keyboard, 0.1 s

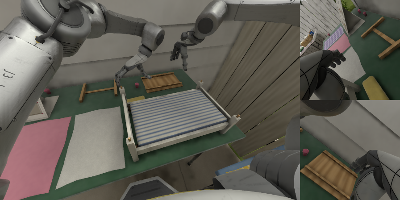R 151 275 539, 0 100 0, -32 0 95, 104, tips 9 -10 133, 25 112 135, 7 113 135, -11 113 132. L -82 342 466, 5 99 -14, 95 0 32, 104, tips 6 32 120, 25 -135 118, 7 -136 119, -11 -135 116. Base. Head -12 46. Camera 507, 0 72 69, 100 0 0

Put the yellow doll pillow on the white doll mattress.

L> a2 f19 s1 thumb 0 3 -1
